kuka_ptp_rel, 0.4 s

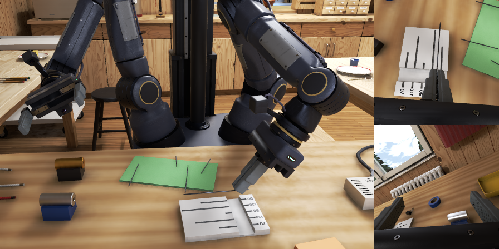R joints 55 -11 -2 137 101 64 57, 382 -371 968, 99 14 -7, 9 -91 -41, 110. L joints 127 -58 112 84 69 81 66, 513 -15 855, -1 -59 -81, -100 2 0, 1. Torso joints 349. Camera 991 -189 1206, -90 13 -41, 15 99 0

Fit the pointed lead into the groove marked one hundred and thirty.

L: PTP_REL {A1 0.92, A2 -0.91, A3 0.61, A4 -0.74, A5 0.56, A6 -0.27, A7 -0.24}
L: GRIP(3.4)
